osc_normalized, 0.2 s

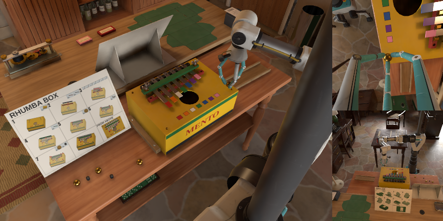R 439 -525 964, 0 1 -100, 74 -67 0, 20, tips 0 -15 198, 14 9 199, -15 9 199. Base. Camera -12 245 1759, 49 -44 -76, -66 -75 0

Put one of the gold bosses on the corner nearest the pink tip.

[-0.011, -0.070, -0.096, 0.000, 0.000, 0.000, 0.94, 0.000, 0.000, 0.000, 0.000, 0.000, 0.000, 0.000, 0.000, 0.000, 0.000, 0.000, 0.000]
